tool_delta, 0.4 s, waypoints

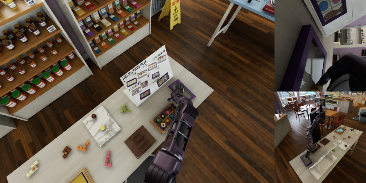R 302 980 470, 61 79 9, -9 -4 99, 15, tips 11 19 105, 12 57 106, 5 36 62, -8 34 55, -18 33 50. Base. Camera 1008, -6 90 43, 100 6 0

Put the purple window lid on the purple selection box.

R496500494500500500485t502510497i502490498m500500496r500500497l501501497 B500500500
